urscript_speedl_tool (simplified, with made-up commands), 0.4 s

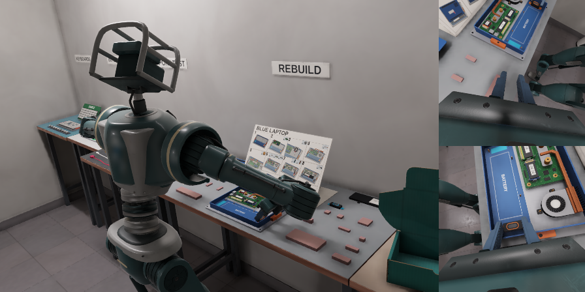R 80 777 1302, -43 79 44, 72 1 69, 39. L -210 700 1545, 55 77 -33, -52 0 -85, 23. Base. Camera 811, -4 34 94, 99 11 0

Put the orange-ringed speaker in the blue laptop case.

right: speedl(in_tool([0.000, 0.000, 0.000, 0.00, 0.00, 0.00]), a=5)
right: rq_move(141)
left: speedl(in_tool([0.000, 0.000, 0.000, 0.00, 0.00, 0.00]), a=5)
left: rq_move(201)
set_base([0.000, 0.000, 0.000])
